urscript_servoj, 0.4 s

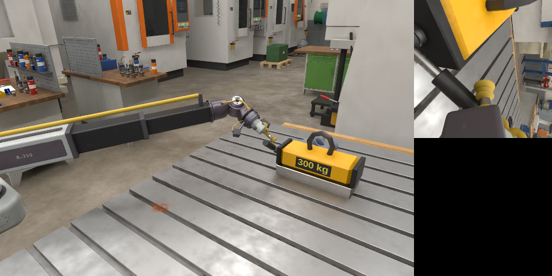R joints 36 95 214 214 -53 -64 -23, 781 -695 141, -2 -86 -50, -1 -50 86, 40. Torso joints 587. Camera -69 -1089 568, 70 58 -41, 63 -78 -3
servoj([0.6227, 1.6598, 0.214, 0.214, -0.9206, -1.1143, -0.4090])
rq_move(0)
set_torso([0.587])

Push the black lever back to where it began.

servoj([0.5548, 1.7150, 0.200, 0.200, -0.9281, -1.1972, -0.4138])
